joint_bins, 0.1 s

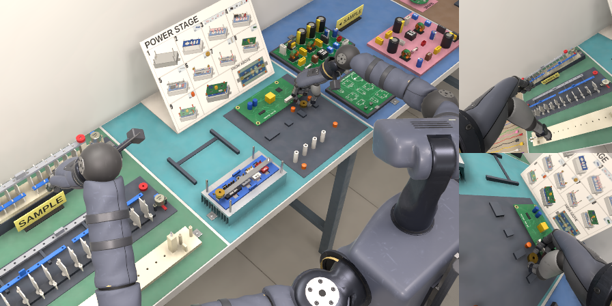R joints 64 51 -63 60 94 -56 -36, 659 -390 24, 0 0 -100, 82 57 0, 9, tips 16 31 124, 15 65 125, 6 44 70, -10 40 62, -21 40 56. L joints 98 67 -59 94 74 -97 30, 540 420 353, 0 0 -100, -99 -17 0, 96, tips 15 12 123, 21 -106 124, 4 -106 125, -13 -107 122, -28 -104 102. Torso joints 629. Base. Camera -208 688 1333, 49 -44 -75, -65 -76 1

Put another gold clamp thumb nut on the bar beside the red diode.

133 126 131 124 132 116 115 0 128 126 129 128 129 129 128 128 127 128 128 127 128 127 127 128 128 128 128 128 128 128 255 128 128 128 128 128 128 128 128 128 128 128 128 128 128 128 128 128 128 128
